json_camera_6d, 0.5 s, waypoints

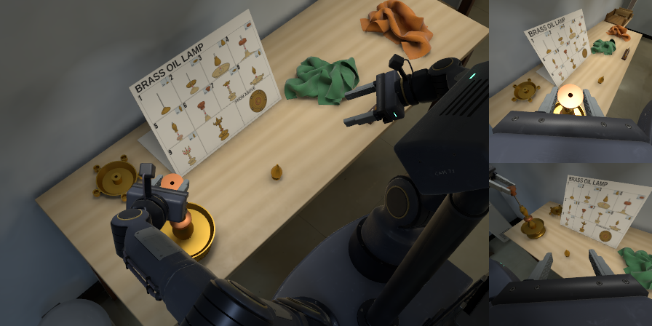R 249 -128 1175, -81 22 54, 14 -83 55, 71. L -154 43 1063, 17 -35 92, 98 17 -11, 47. Base. Camera 1199, 0 -55 -84
{"right": {"position": [0.249, -0.128, 1.175], "rotation": [-0.566, -0.519, -0.641, 0.139, -0.826, 0.546], "gripper": 0.071}, "left": {"position": [-0.154, 0.043, 1.063], "rotation": [0.119, -0.920, -0.373, 0.979, 0.171, -0.110], "gripper": 0.047}, "base": [0.000, 0.000, 0.000]}

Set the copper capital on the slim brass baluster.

{"right": {"position": [0.249, -0.129, 1.175], "rotation": [-0.566, -0.519, -0.640, 0.139, -0.826, 0.547], "gripper": 0.071}, "left": {"position": [-0.154, 0.065, 1.097], "rotation": [0.127, -0.919, -0.373, 0.976, 0.183, -0.120], "gripper": 0.038}, "base": [0.000, 0.000, 0.000]}
